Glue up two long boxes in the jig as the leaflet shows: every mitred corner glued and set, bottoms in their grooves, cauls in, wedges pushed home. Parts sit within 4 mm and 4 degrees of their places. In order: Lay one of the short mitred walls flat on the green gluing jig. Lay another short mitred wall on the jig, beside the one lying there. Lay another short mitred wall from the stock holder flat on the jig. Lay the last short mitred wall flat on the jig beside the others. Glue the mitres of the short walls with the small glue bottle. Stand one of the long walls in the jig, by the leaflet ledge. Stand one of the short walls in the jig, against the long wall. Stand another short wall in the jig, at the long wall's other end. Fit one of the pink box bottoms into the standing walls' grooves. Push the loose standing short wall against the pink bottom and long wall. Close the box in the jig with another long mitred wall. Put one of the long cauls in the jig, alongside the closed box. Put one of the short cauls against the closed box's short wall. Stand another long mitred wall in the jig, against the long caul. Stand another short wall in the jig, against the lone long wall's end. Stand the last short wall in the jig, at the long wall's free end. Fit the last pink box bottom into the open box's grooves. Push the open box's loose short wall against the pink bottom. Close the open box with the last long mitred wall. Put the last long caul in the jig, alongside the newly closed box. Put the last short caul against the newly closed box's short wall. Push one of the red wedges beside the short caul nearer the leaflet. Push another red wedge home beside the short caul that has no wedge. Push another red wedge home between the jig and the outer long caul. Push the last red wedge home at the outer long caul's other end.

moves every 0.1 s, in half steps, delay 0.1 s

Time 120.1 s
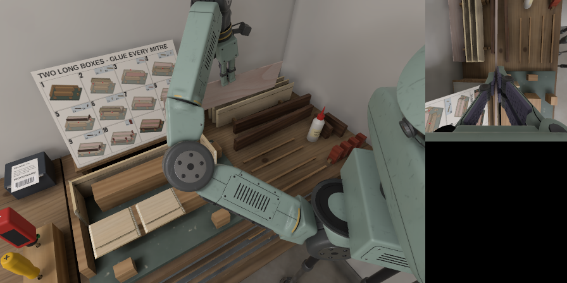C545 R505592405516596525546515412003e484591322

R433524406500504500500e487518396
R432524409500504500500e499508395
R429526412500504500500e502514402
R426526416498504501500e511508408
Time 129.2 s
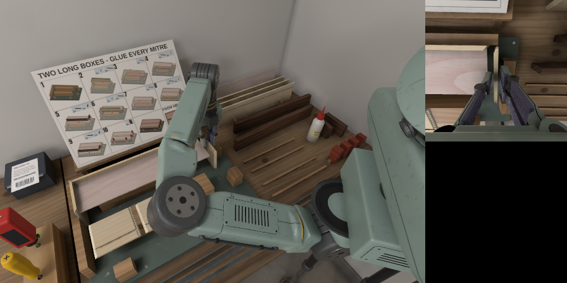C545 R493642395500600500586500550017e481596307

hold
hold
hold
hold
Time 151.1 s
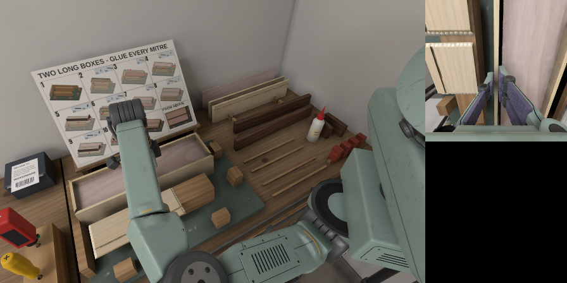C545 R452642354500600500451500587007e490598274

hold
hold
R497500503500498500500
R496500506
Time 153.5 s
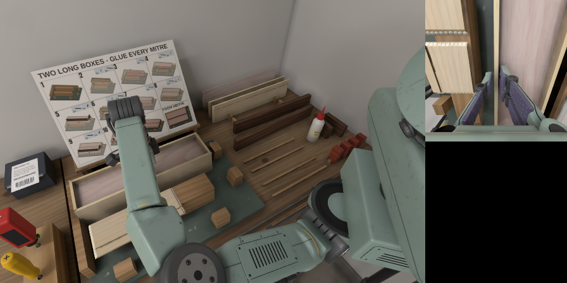C545 R450642356500600499451501587015e488598276

R509428505500506500519
R530418522501524502500
R557436542500544500500
R579470557500560500500
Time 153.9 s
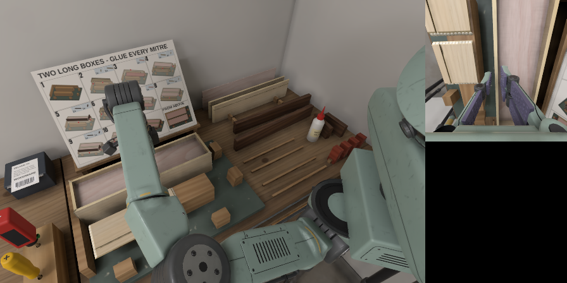C545 R456628360499600500465500594028e490592280

R590498565499570498500e479512534
R596516567499574498500
R596518569499574498500
R596518567500572500500
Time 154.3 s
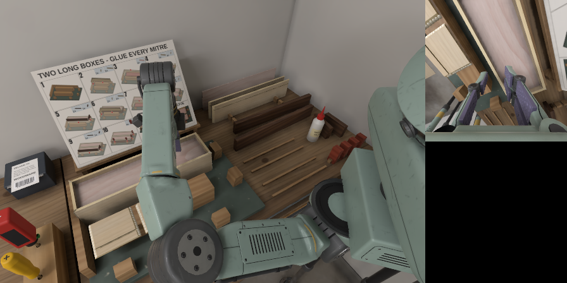C545 R473628372500600499509501600034e485594288

R596516567502574499500
R596518567501574497500
R596518569499574498500
R596518567499572498500
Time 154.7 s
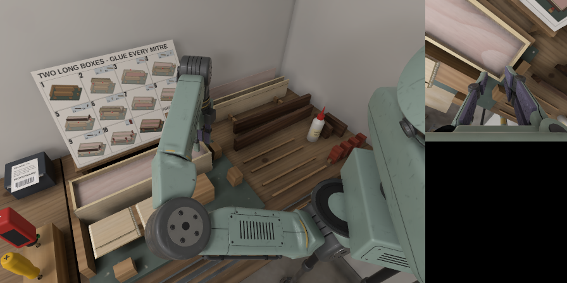C545 R495632388499600499563501578034e481596302

R598518569502574499500e488522593
R593518566502572499500
R594518568499572498500
R594516568499572498500
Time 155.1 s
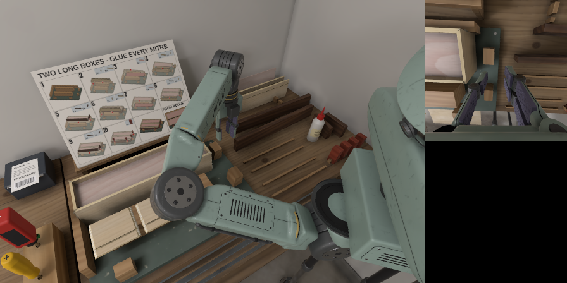C545 R515636402499600499593501536034e480599323

R596516569502574499500
R595516566502574499500
R596518567502574499500
R596518567502572499500
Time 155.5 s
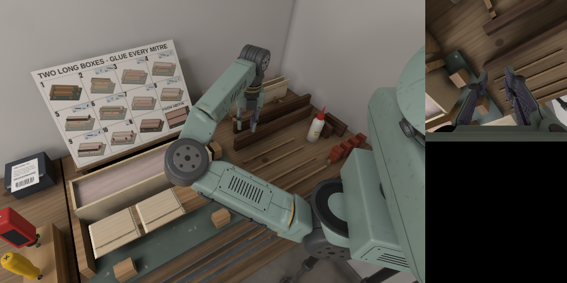C545 R532639414499600499599501490034e485602344

R596518569502572499500
R596518567500572500500
R594518568502574499500e560498586
R590516565501570497500e563494576
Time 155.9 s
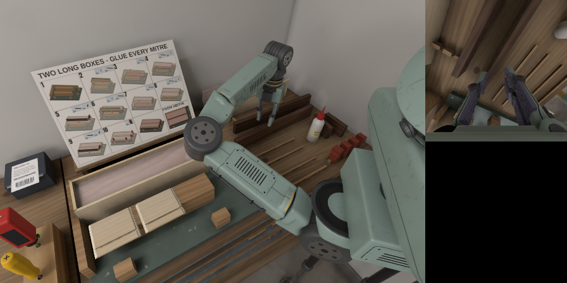C545 R552643428499600499581500442034e496604365

R582512560502564499500
R555510541502542499500
R527506519502522499500
hold
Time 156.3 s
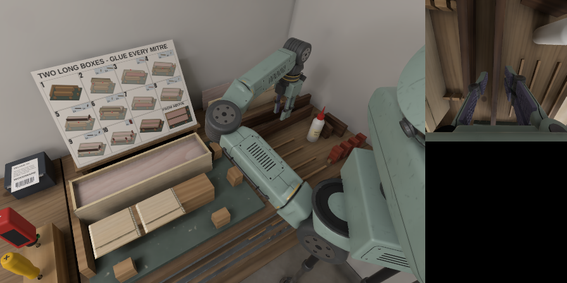C545 R567645438499600499553500415034e506604375

hold
hold
hold
hold
hold
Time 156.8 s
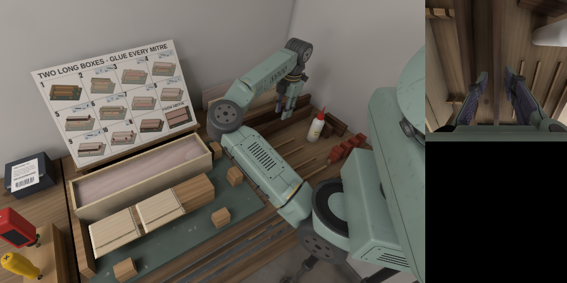C545 R567645438500600500552500415034e506604375

hold
R500520500
R499542498
R499550498
R500540500
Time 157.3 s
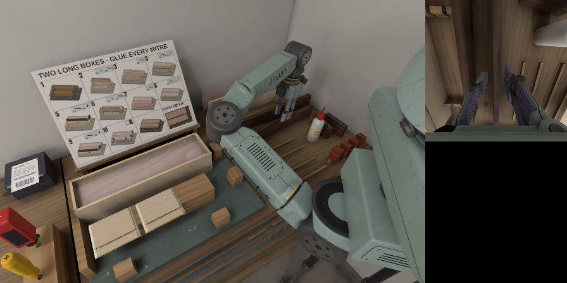C545 R567651438500600500552500415034e504607375

R500524500
hold
R500502500
hold
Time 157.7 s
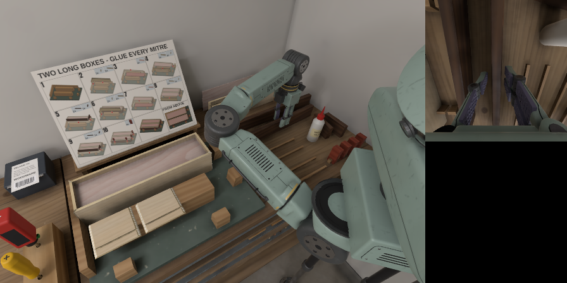C545 R567655438500600500552500415034e504609375

R500500500500500500466
hold
hold
hold
hold
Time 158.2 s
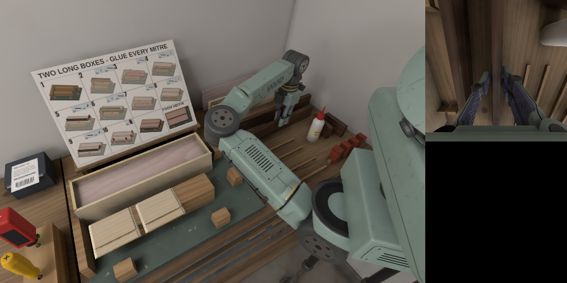C545 R566655438500600500552500415018e504609375

hold
hold
hold
hold
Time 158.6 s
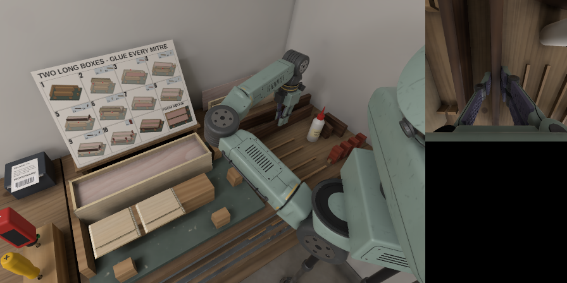C545 R566655438500600500552500415018e504609375

hold
R500492500
R500480500
R497454497
R492430490
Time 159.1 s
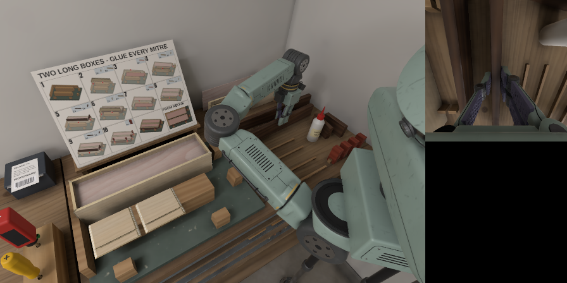C545 R566651438500600500552500415018e504607375

R476416477
R459412462
R443424449500502500500
R433434440
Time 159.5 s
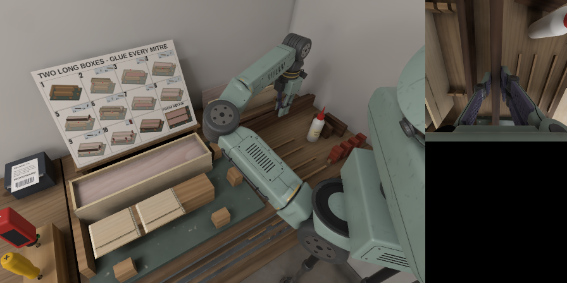C545 R561636433500600500552500415018e500599367

R427446434
R425454431
R423460430498502501500e459486417
R423464430e463478407
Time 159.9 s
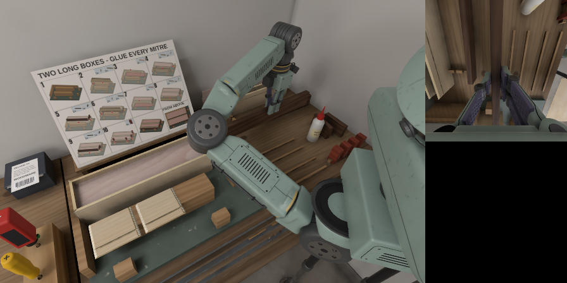C545 R546625419500600501551501414018e491596351

R422468428e465486406
R421470426498502501500e468496409
R419474427e477486399
R417478426e482488395
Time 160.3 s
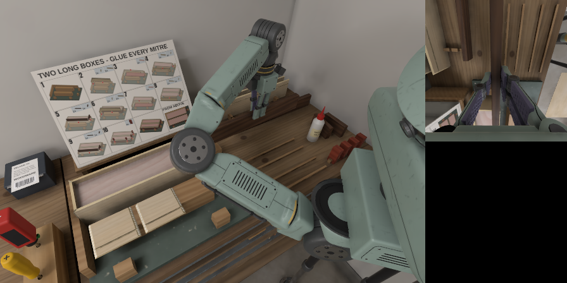C545 R530619404500600501550501413018e484594331

R418482425498500501500e488490395
R417490426498502501500e493496395
R418504425e494506399
R425524431e499508401
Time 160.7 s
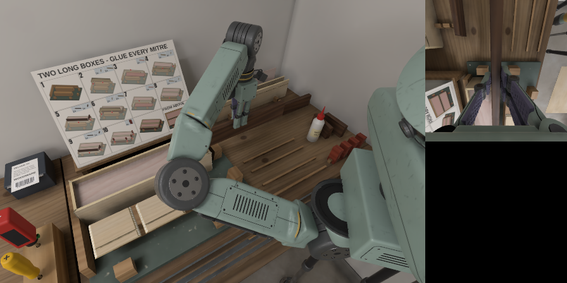C545 R513616389500600501549500413018e482594310

R444556451e498520419
R466584468e494532442
R487598488e499520460
R497590497e500514472
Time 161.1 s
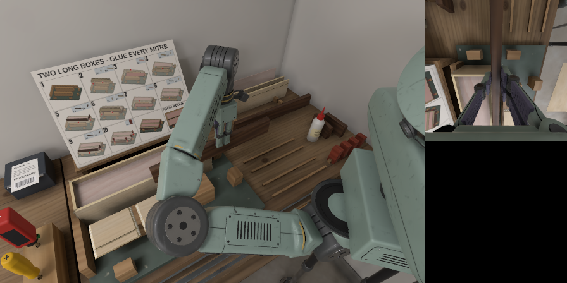C545 R503630379500600500549500413018e481598296

R500560500e499512486
R500528500e498510494
R500506500e499502498
hold
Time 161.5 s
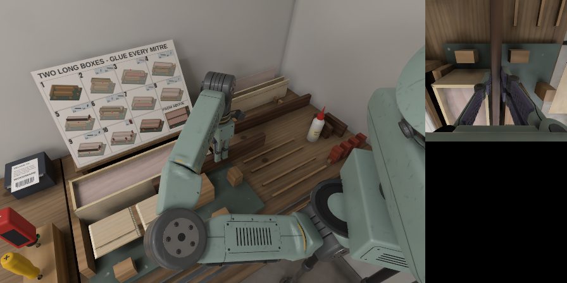C545 R502641379500600500549500413018e481600294

hold
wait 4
R500498500500502500500
R498504501499502503500
R495532504499502503500
